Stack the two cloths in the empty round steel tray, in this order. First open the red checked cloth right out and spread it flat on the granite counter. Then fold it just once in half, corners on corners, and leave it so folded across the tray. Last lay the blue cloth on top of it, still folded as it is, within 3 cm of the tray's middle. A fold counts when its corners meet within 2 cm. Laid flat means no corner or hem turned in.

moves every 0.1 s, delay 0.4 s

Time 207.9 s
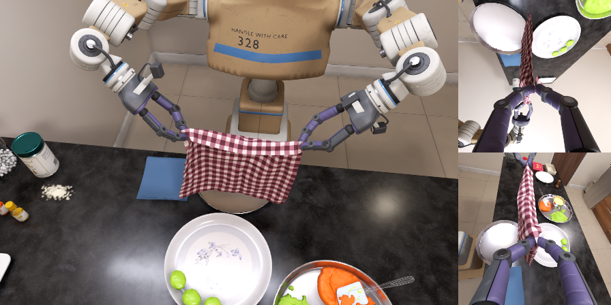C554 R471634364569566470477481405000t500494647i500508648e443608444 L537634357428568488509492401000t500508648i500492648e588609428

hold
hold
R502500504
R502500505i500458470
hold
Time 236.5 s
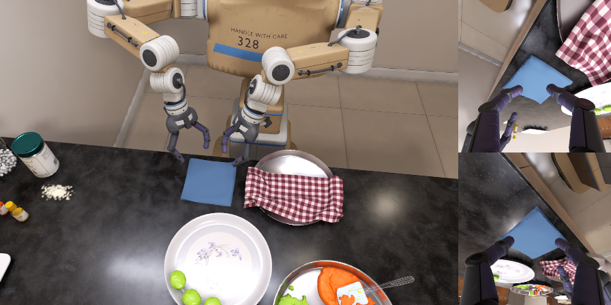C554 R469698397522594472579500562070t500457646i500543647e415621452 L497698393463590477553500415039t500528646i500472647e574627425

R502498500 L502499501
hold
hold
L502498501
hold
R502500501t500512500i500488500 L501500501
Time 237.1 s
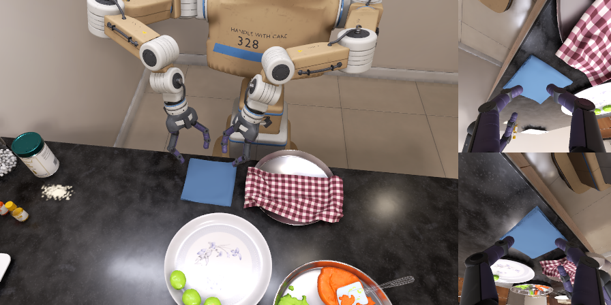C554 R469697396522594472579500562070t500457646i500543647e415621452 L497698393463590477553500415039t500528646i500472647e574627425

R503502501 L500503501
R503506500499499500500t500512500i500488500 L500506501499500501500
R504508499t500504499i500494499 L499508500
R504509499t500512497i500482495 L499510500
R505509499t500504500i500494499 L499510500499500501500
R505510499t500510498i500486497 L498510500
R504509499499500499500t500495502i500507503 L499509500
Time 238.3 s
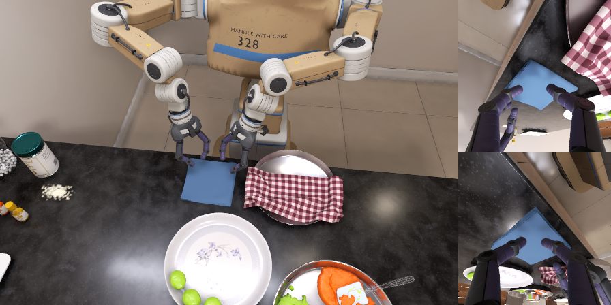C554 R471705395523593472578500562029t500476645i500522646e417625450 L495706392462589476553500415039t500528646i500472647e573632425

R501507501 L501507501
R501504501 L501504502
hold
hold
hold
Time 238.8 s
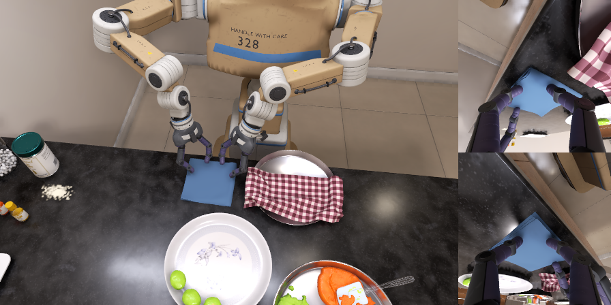C554 R472711395523593471578500562039t500472646i500528646e417629449 L495712392461589475553500415039t500528646i500472647e573636424

Rt500505500i500496500 Lt500495500i500504501
hold
Rt500505500i500496500 Lt500495500
Rt500505500i500495500 Lt500495500i500505500
R500501502t500505500 Lt500495500i500505500
Rt500505500i500495500 Lt500495500i500505500
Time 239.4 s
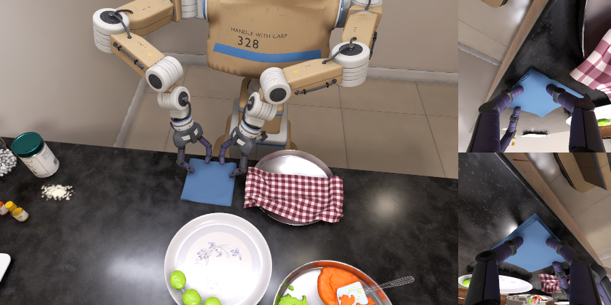C554 R472711395523593471578500562036t500474646i500527646e417630448 L494712392460588475553500415036t500526646i500474646e573637424

Rt500505500i500495500 Lt500495500i500505500
Rt500505500i500494500 Lt500495500i500501500
Rt500505500 Lt500495500
Rt500505500i500493500 Lt500495500
Rt500505500i500498499 Lt500495500i500501500
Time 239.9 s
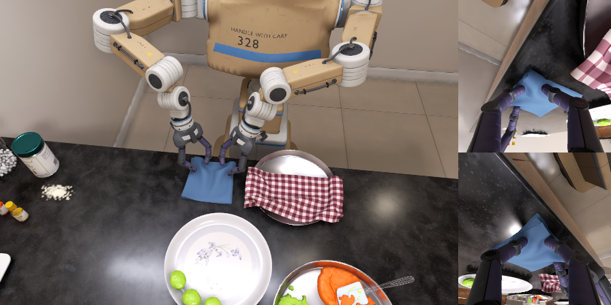C554 R472711395523593471578500562027t500481646i500524647e417630448 L494712393460588475553500415026t500519646i500476647e573637424

Rt500505500 Lt500495500i500501500
Rt500505500 Lt500495500
Rt500505500 Lt500495500i500501500
Rt500505500i500499500 Lt500495500
Rt500505500 Lt500495500
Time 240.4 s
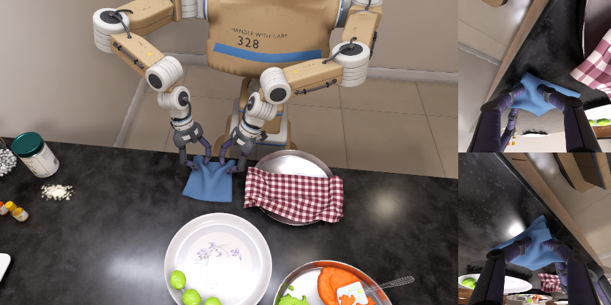C554 R472711395524593471578500562018t500488646i500523647e417630448 L494712392460588475553500415020t500511646i500475647e573637424

Rt500505500 Lt500495500
Rt500504498i500492498 Lt500495498i500509498
Rt500513492i500476491 Lt500486491i500525491
Rt500520487i500464483 Lt500479486i500537483
Rt500520487i500463480 L503501500t500480486i500537481
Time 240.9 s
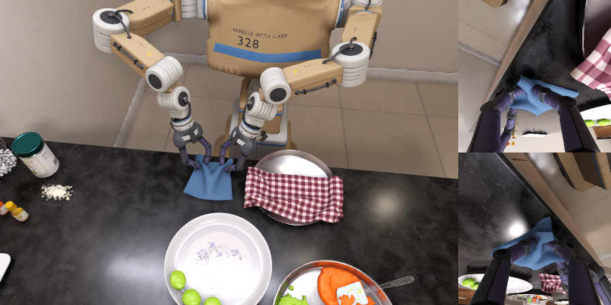C554 R472711395524593471578500562011t500496646i500524647e417630448 L494712392460588475553500415012t500504646i500475647e573637424

Rt500518488 Lt500482488i500535482
Ri500464481
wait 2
R498495500 L504495499
R497489499 L505489497
R497483497 L504483496t500481487
R498479497e503486501 L504479496
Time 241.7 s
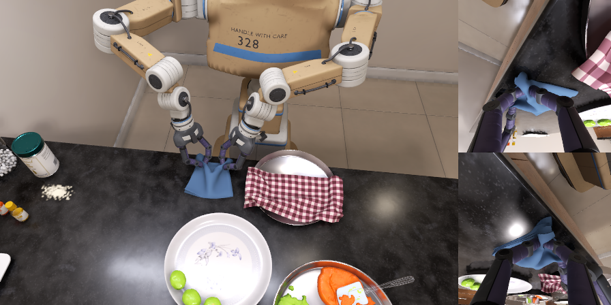C554 R473712395524593471578499562000t500503643i500520645e417630448 L494712393460588475553500415000t500497643i500481645e573637424

R498481498 L505481497
R497484498 L505484497
L504491498
R498496501
L504498500
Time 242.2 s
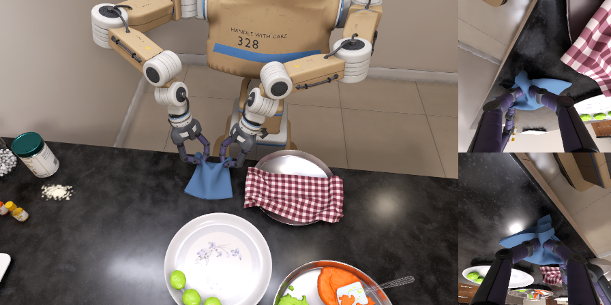C554 R472705393524593471578499562000t500503643i500519646e417626449 L495705391460588475553500415000t500498643i500481645e573634425

hold
R498497501500499501500 L505496500500500500500
R497489497498495499500 L504489496500503500500
R496480493496492497500 L504480491499507501500
R494470489495489496500 L504470487498509502500
R494464486495488496500 L505464484499509502500
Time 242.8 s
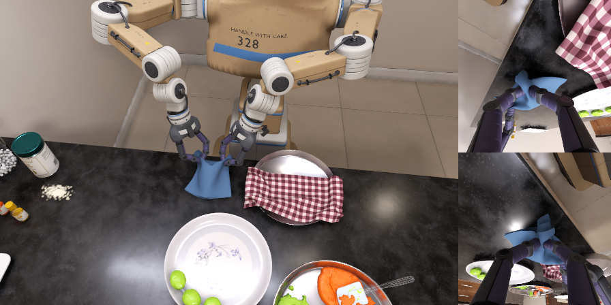C554 R471702392524593471578499562000t500503643i500519646e417624449 L495703390460588475553500415000t500498643i500481645e573631425

R497459483496492497500 L508458481499505501500
R501455481 L511454480499502501500
R507453481 L516453479499500502500
R514455481 L522455479
R527464482 L534464481
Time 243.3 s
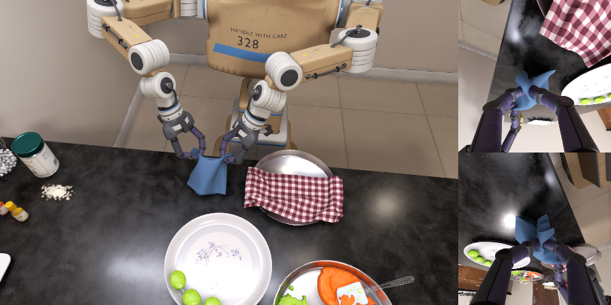C554 R471691387534589470567499574000t500503643i500520646e415621452 L494691385455587479542500409000t500497643i500481645e574626426

R538474484499501501500 L546474483500500498500e521482500
R547484487 L554483485500500497500e529485497
R550490489499500500500 L558488488501500497500
R548495491 L557494490501499497500
R547498492498501499500 L555498490
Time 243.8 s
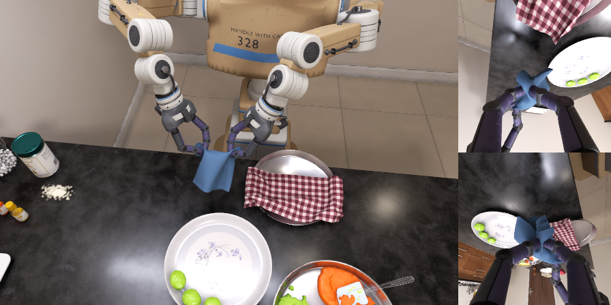C554 R478670377536588470565499576000t500503643i500520646e429610448 L502670374453586479541501409000t500497643i500481645e574615429

R544502492497501498500 L553502491501500498500
R541505492497501497500 L550505492
R541507493496500497500 L549507492
R539508494495500496500 L547508492
R533507495496501496500 L541506494
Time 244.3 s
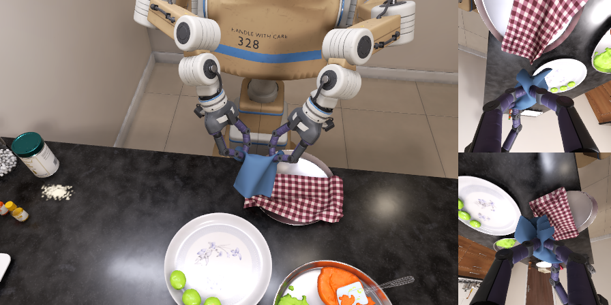C554 R505665370537587468565500576000t500503643i500520646e453609442 L528665368456587480541500409000t500497643i500481645e593610427

R523504496497501497500 L532504496
R511501498 L519502499
hold
R495499502 L503499502
hold
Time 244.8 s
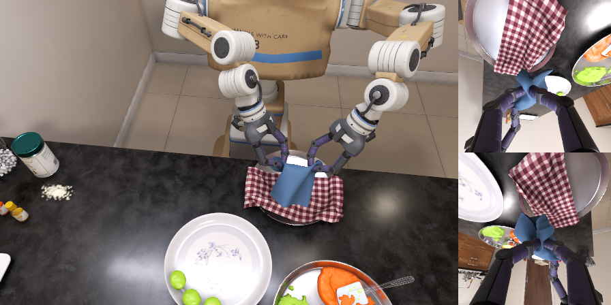C554 R528669366543583463565500576000t500503643i500520646e468615440 L551669363456588481540500409000t500497643i500481645e608612427

hold
hold
hold
hold
R496508505501500501500 L502508504500499499500
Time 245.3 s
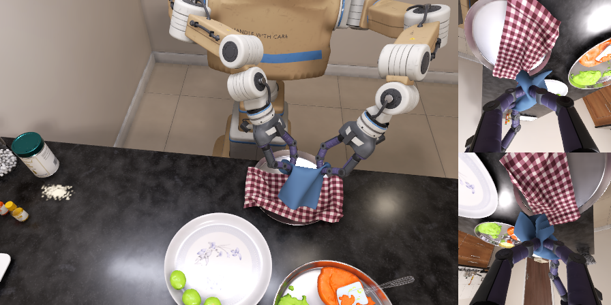C554 R532670365544581462565500576000t500503643i500520646e471616440 L556670362456588481540500409000t500497643i500481645e610612427

R497519507502500502500 L502519507
R499529509503501504500 L502529510500500499500
R500534512503500504500 L502533512
R500534516503500504500e500512496 L502534516
R499531519504500504500 L502532519
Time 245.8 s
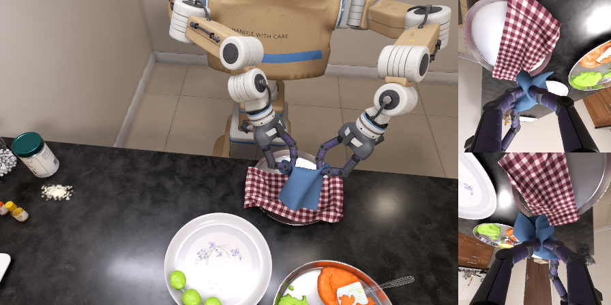C554 R532673366544582463565500576000t500503643i500520646e471617439 L556673363457588481541500409000t500497643i500481645e611613427

R499528521504500504500 L503528521
R500527523503500503500 L503526522
R500524522 L503524521
R499523521501500502500 L503523521501500499500
R499521520 L503522520
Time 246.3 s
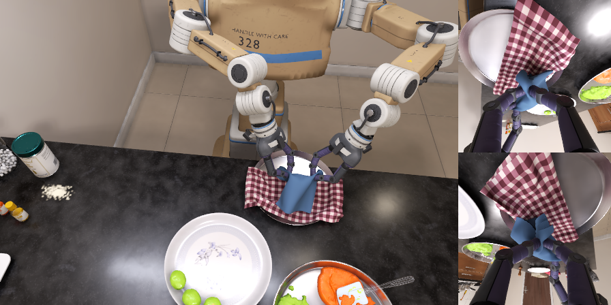C554 R533690372538587468565500576000t500503643i500519646e470623437 L556690370457588481541500409000t500497643i500481645e621623426

R499521519 L503520518
R499518516 L503517515
R499515513 L502515513
R498512510 L502512510
R498508508 L502508507e503503500
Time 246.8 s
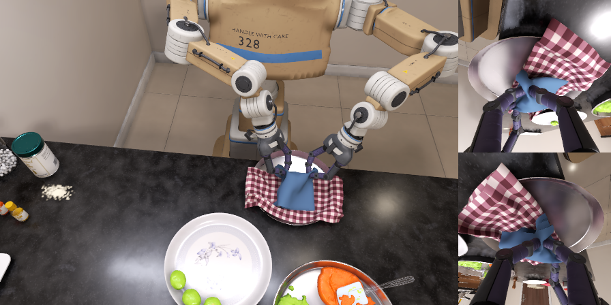C554 R534703382535588470565500576000t500503643i500519646e466628436 L557703380458589481541500409000t500497643i500481645e628631427

R497504505 L501504504e502499500
hold
L501500502
hold
hold
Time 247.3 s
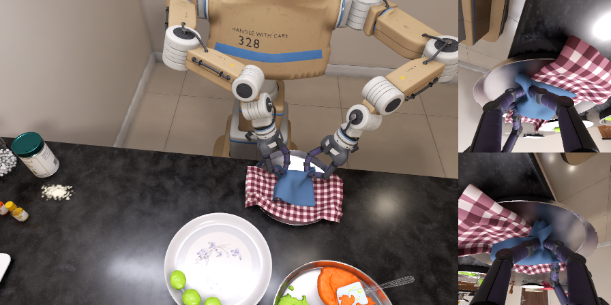C554 R535710387535588470565500576000t500503643i500519646e464633435 L558710385458589481541500409000t500497643i500481645e631635428

R497500502
Lt500482488
Rt500506494i500474488 Lt500493494i500525489
Rt500485501i500493497 Lt500515501i500506498
Rt500474504i500508501 Lt500525503i500492501
Rt500471504i500513502 Lt500528503i500487502
Rt500474502i500515503 Lt500523502i500485503
Rt500488500i500506501 Lt500517500i500493501
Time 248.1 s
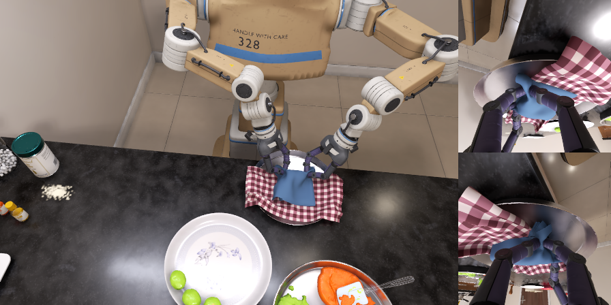C554 R535710387535588470565500576001t500501642i500518645e464633435 L558710385457589482541501409001t500499643i500482645e631634428

Rt500499500 Lt500511500i500498500
Li500501500
Rt500503500 Lt500496500i500508499
Lt500485498i500519495
Lt500476494i500529489
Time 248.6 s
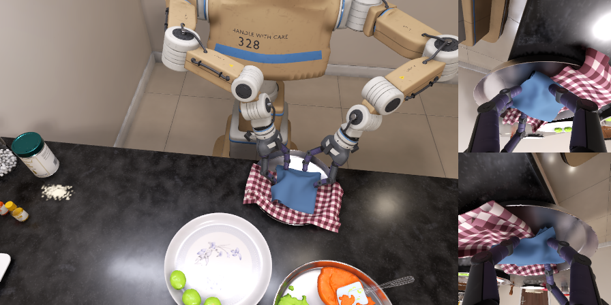C554 R534710387535589470565500576046t500467646i500529647e464633435 L558711385458589482541500409047t500534646i500470647e631634428

Lt500479494i500525490
Lt500490498i500510497
Lt500498502i500499504
Lt500501503i500495505
hold
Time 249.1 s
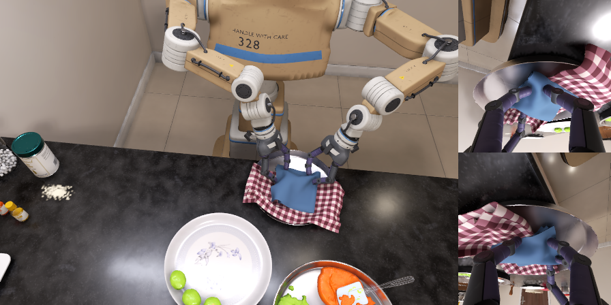C554 R534710387535589470565500576042t500470646i500529647e464633435 L558711385458589481541500409008t500518642i500493640e631634428

Li500497502
Lt500501501i500497502
Li500497502
R499498502 L499498502t500501501
R498494503 L500494502i500498501
R497488504e498491501 L502487503
R494477507e493484502 L506477506
R490468511e488480503 L511468508t500504501i500491501
R482461514e479477505 L518461510t500513501i500482501
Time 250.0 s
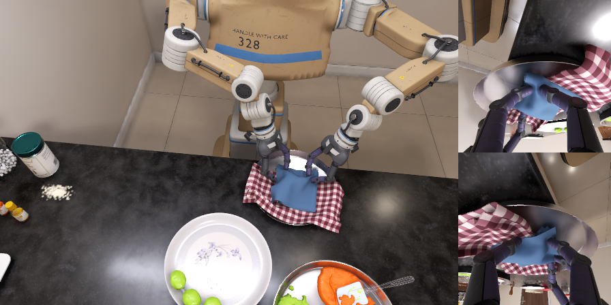C554 R534710388535589470565500576042t500470646i500529647e464633435 L558711385458589482541500409009t500516645i500490645e631634428

R476460515e473474508 L524459509500500500500
R473464513 L527463507
R474469511 L526470505
R483481507 L516482503
L505493501
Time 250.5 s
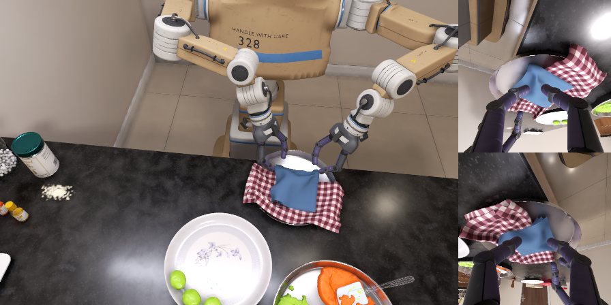C554 R530698391535588469565500576042t500470646i500529647e457624436 L563698388458589481541500409024t500522646i500481646e637627432

hold
hold
L499498502
hold
R498499502 L498498502
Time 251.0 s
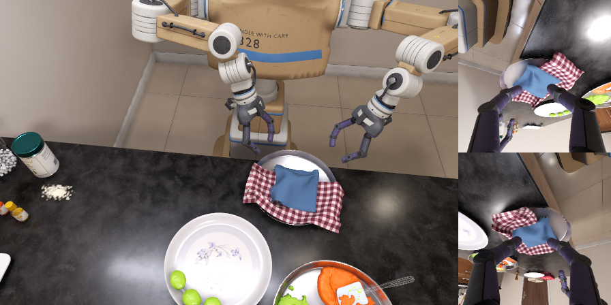C554 R520685395535588469565500576042t500470646i500529647e447616440 L574686390458588481541500409042t500529646i500471647e644623439

R497499502 L497498502
L497498502
hold
hold
R497501498501496502500t500505500i500495500 L497500496500505497500
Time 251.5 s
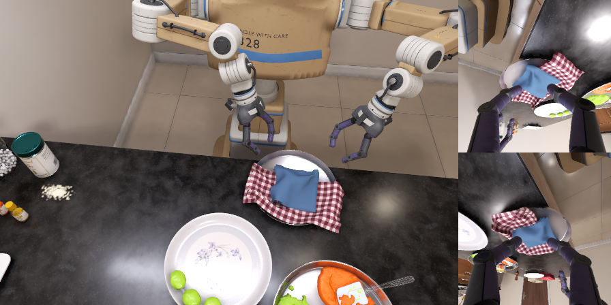C554 R520685395535589470565500576042t500470646i500529647e447616440 L574686390458589481541500409042t500529646i500471647e644622439

R496503493502491504500 L494501489501511493500
R494505488503486506500t500505500i500495500 L491503482501517489500
R494506487504482508500i500495499 L491505479502520486500
R493507486505481508500t500508498i500488496 L491505478502521485500
R494506487505481508500t500501500i500499500 L491504479501521486500
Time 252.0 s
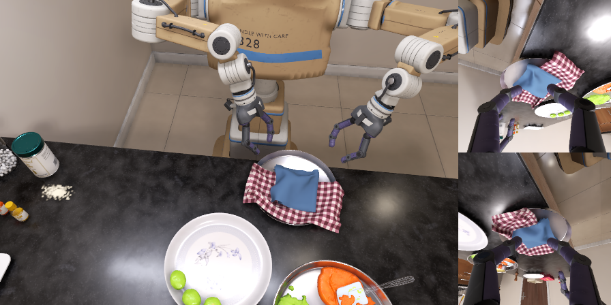C554 R519686395535589471564500577040t500471646i500528647e447616439 L573686390458589482538500408042t500529646i500471647e642622438

R495504490503485507500i500503501 L492503483500518488500e435490491
R497503492502488506500 L494501487500514491500e442495495
R498501497501493503500 L497499493499508495500e464500497
R499499500 L498499499e484502498
L500499502499500499500
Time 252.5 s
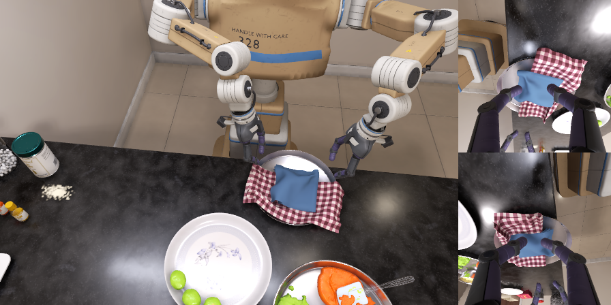C554 R516690388529595489537500593021t500480645i500518645e461616438 L569689378476597499504500400042t500529646i500471647e615615427

hold
hold
hold
L499500503
R499500503
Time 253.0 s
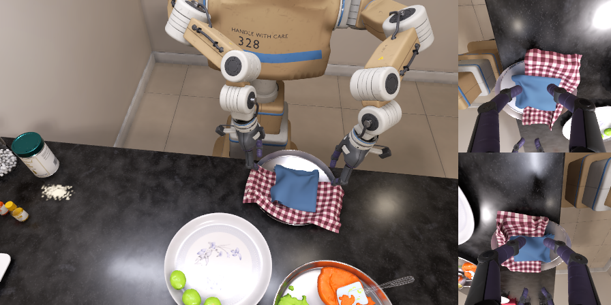C554 R516691385525597494526499597029t500477646i500523646e470617439 L568689374485599502490500401042t500529646i500471647e600613425

L500500503
hold
hold
hold
R493500498499498497500t500505500i500495500 L490500503500500503500t500494500i500505500
R487502494499495494500 L479501504501500506500
